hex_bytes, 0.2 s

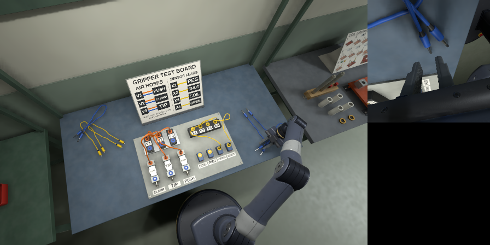R 504 1024 293, -41 88 -24, 51 0 -86, 25. Base. Camera 1086, 3 92 39, 100 -3 0

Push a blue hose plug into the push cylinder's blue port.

8207FF81780280D7DEC4C800800800
